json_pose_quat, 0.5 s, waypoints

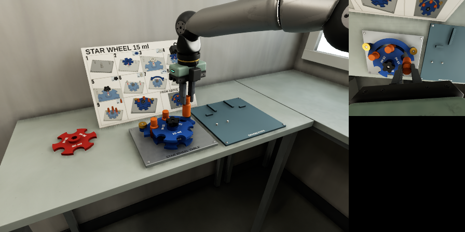R 718 -72 126, 0 0 -100, -21 -98 0, 21. Base. Camera 336 399 422, 58 -63 -51, -73 -68 0
{"arm": {"position": [0.718, -0.072, 0.126], "rotation": [0.000, 0.994, -0.105, -0.002], "gripper": 0.021}, "base": [0.000, 0.000, 0.000]}

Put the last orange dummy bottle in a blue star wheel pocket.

{"arm": {"position": [0.725, -0.065, 0.114], "rotation": [0.000, 0.994, -0.105, 0.001], "gripper": 0.000}}
